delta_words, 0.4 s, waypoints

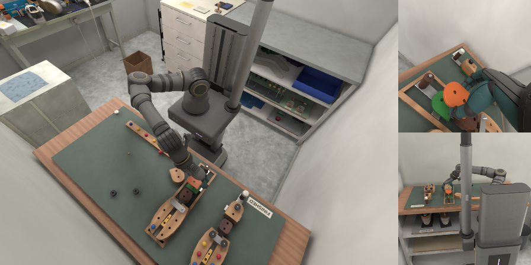R 39 679 256, 3 100 2, 79 -2 -61, 48, tips 13 4 104, 17 65 105, 4 65 105. Base. Camera 773, 5 82 57, 100 -7 0

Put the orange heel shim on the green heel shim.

R down 10 tipaway 0 close 15t500511499i500493499m500496499 B500500500
